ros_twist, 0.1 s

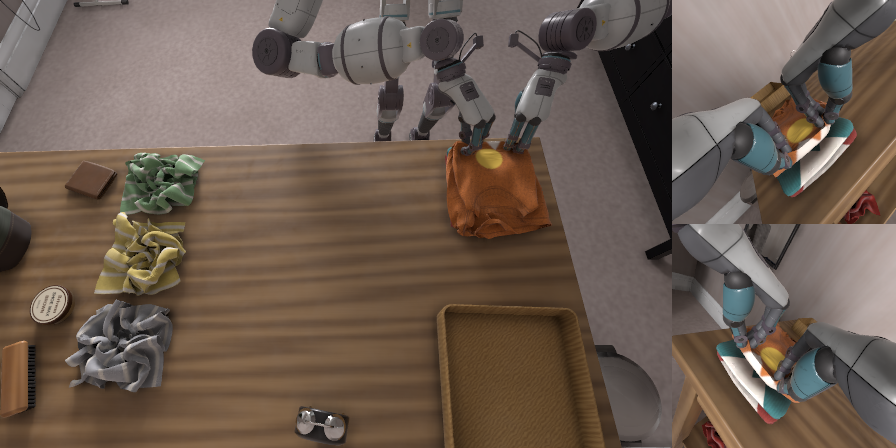R 604 15 863, 23 9 -97, 90 37 25, 0, tips 19 48 153, 32 63 154, 4 65 155. L 606 119 863, 23 -9 -97, -90 35 -25, 0, tips 21 -48 154, 28 -69 155, 6 -68 156. Base. Camera 1154 -291 1641, -41 -4 -91, 3 100 -6

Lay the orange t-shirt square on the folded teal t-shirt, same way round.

right_twist: {linear: {x: -0.035, y: -0.001, z: 0.009}, angular: {x: 0.00, y: 0.00, z: 0.00}}
right_gripper: {position: 0.000}
right_thumb: {thumb_x: 0.000, thumb_y: 0.000, thumb_z: 0.000}
right_index: {index_x: 0.000, index_y: 0.000, index_z: 0.000}
right_middle: {middle_x: 0.000, middle_y: 0.000, middle_z: 0.000}
left_twist: {linear: {x: -0.035, y: -0.001, z: 0.006}, angular: {x: 0.00, y: 0.00, z: 0.00}}
left_gripper: {position: 0.000}
left_thumb: {thumb_x: 0.000, thumb_y: 0.000, thumb_z: 0.000}
left_index: {index_x: 0.000, index_y: 0.000, index_z: 0.000}
left_middle: {middle_x: 0.000, middle_y: 0.000, middle_z: 0.000}
cmd_vel: {linear: {x: 0.000, y: 0.000}, angular: {z: 0.00}}
